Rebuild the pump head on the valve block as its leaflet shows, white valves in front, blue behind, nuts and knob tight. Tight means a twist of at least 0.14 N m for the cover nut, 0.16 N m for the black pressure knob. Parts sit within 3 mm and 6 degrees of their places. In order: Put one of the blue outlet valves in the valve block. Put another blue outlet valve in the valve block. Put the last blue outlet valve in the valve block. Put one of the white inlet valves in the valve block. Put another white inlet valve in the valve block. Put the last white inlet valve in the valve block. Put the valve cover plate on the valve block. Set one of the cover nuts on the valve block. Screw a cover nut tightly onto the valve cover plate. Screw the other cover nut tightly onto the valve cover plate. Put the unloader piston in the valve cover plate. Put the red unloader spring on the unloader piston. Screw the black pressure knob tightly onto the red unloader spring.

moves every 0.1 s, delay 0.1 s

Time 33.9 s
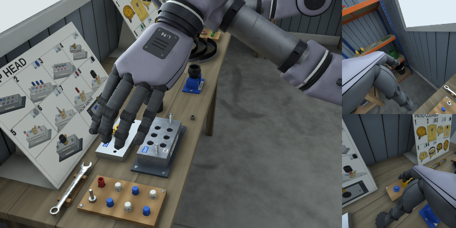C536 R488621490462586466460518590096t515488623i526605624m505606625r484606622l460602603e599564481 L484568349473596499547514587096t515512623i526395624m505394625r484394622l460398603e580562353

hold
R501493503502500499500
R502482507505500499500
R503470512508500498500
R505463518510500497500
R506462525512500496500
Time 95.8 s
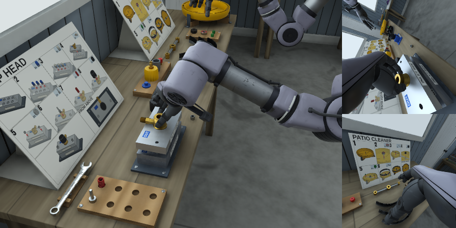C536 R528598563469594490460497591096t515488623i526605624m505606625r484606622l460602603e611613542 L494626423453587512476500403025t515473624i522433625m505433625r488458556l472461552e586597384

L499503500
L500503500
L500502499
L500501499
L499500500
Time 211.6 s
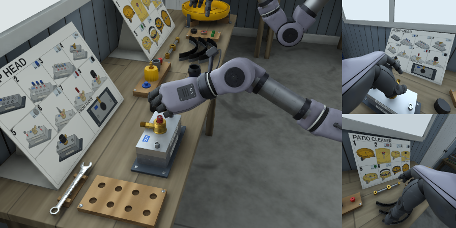C536 R528598563469594490460497591096t515488623i526605624m505606625r484606622l460602603e611613542 L493615429462575554590517540018t515476624i522430626m505457574r489460566l473463559e610613392

L497499508486524501500
L497499509486525501500
L497499509486525501500
L498499509486525501500
L498499510485525501500
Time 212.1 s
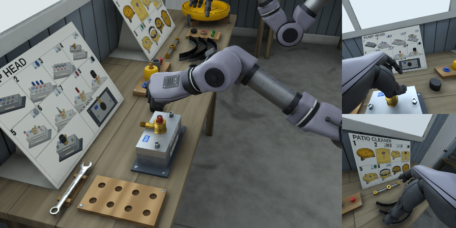C536 R528598563469594490460497592096t515488623i526605624m505606625r484606622l460602603e611613542 L493616434484588544596523488018t515476624i522430626m505457574r489460566l473463559e598607388

L498499510485525501500
L497499511486525502500
L498499511486524501500
L498499511486525501500
L498499511486525501500
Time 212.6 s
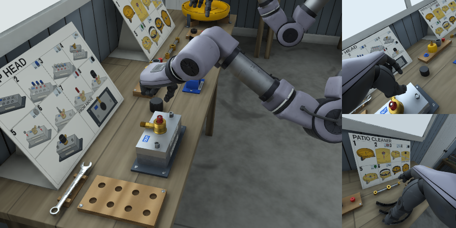C536 R528598563469594490460496592096t515488623i526605624m505606625r484606622l460602603e611613542 L492616438497597525582517446018t515476624i522430626m505457574r489460566l473463559e587606395

L498500510486524501500
L499500512485524501500
L499500511486523501500
L499499508491515501500
hold
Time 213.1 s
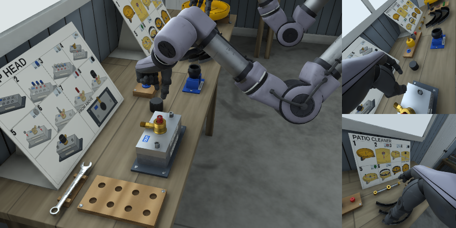C536 R528598563469594490460496592096t515488623i526605624m505606625r484606622l460602603e611613542 L491616443500600502551501414018t515476624i522430626m505457574r489460566l473463559e574604411

hold
hold
hold
Lt500504500i500495501m500500504
Lt500515502i502483502m500495523
Lt500527501i503473501m500472544
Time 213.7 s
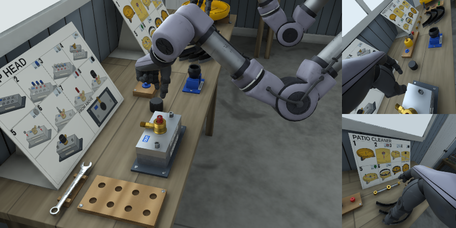C536 R528598563469594490460497591096t515488623i526605624m505606625r484606622l460602603e611613542 L491616443500600500550500413019t515477624i523429626m505457575r489460566l473463559e572603413

Lt500530498i503474498m500448543
Lt500521496i502481496m500446525
Lt500510497m500467506
Lm500484500
hold
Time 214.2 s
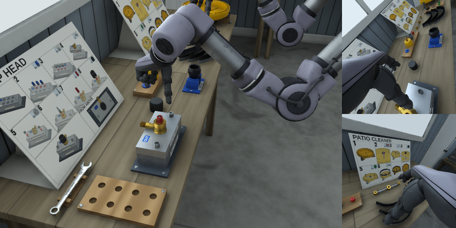C536 R528598563469594490460497591096t515488623i526605624m505606625r484606622l460602603e611613542 L491616443500600500550500414096t515511623i526398625m505400625r489460566l473463559e572603413

hold
hold
L499504511t500493501i500501500m500502500
L498508523t500489501i500505500m500506500
L496512535t500487501i499507500m500509500
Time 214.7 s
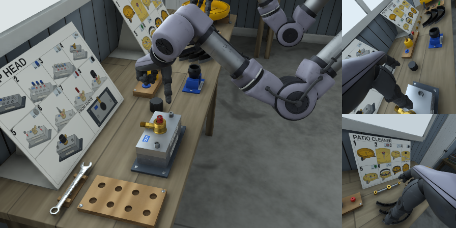C536 R528598563469594490460497591096t515488623i526605624m505606625r484606622l460602603e611613542 L491617446500600500550500414096t515508623i525399626m505395625r489460566l473463559e572604415

L495514541t500488500i499509499m500511500
L495517545t500493500i499509499m500511500
L495520545t500495500i500504500m500506500
L496528534499501500500i500505500m500505500
L498534521t500496500i500503500m500501500
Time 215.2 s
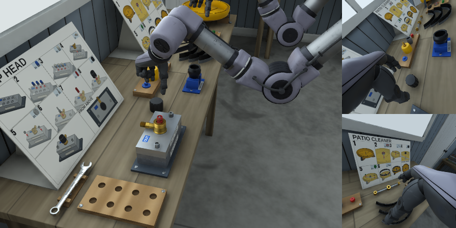C536 R528598563469594490460496592096t515488623i526605624m505606625r484606622l460602603e611613542 L488628469501600500550500413068t515493624i524411625m505410625r489460566l473463559e573606440

L499532510t500491500i500505500m500503500r500500499l500500499
L500525503t500500501i500501500r500501500l500500501
L500513500t500503500m500503500r500500501
Lr500500501l500500501
Lm500501500
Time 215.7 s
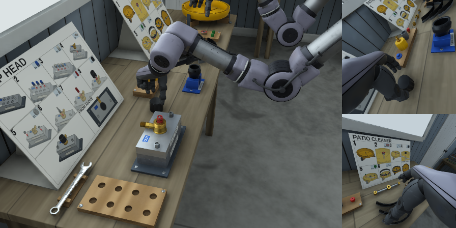C536 R528598563469594490460497591096t515488623i526605624m505606625r484606622l460602603e611613542 L488638471500600500549500413064t515493624i524414625m505414625r489460567l473463560e575608442

hold
L500501500t500497500i500502500m500502500
L500509500t500494500i499506500m500505500
L500516500501499501500t500494500
L500515500t500495500i499505500m500505500
L500510500t500496500i500505500m500505500
L500505500t500496500i500505500m500505500
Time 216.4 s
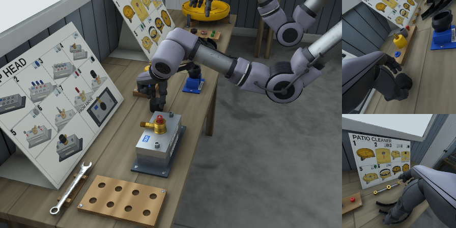C536 R528598563469594490460497591096t515488623i526605624m505606625r484606622l460602603e611613542 L488643471500600501550501414051t515486624i523420625m505420625r489460567l473463560e576609441

Lt500496500i500505500m500505500
Lt500496500i500505500m500505500
Lt500496500i500504500m500505500
Lt500496500i500504500m500505500
Lt500499500i500501500m500501500
